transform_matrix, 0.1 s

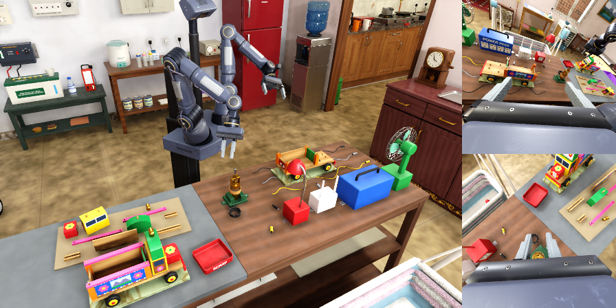R 405 -415 297, 15 -54 -83, -96 -26 -1, 28. L 369 192 358, 54 -74 -40, -68 -66 31, 110. Base. Camera 961 -1371 995, -42 74 -53, 87 49 0
right matrix: 0.213 -0.965 0.154 0.405 -0.797 -0.263 -0.544 -0.415 0.565 -0.007 -0.825 0.297; gripper: 0.028
left matrix: 0.496 -0.680 0.540 0.369 -0.102 -0.663 -0.741 0.192 0.862 0.313 -0.398 0.358; gripper: 0.110
base: 0.000 0.000 0.000

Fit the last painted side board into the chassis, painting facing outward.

right matrix: 0.132 -0.987 0.092 0.381 -0.808 -0.161 -0.566 -0.470 0.574 0.000 -0.819 0.300
left matrix: 0.497 -0.679 0.540 0.369 -0.102 -0.664 -0.741 0.192 0.862 0.313 -0.399 0.357
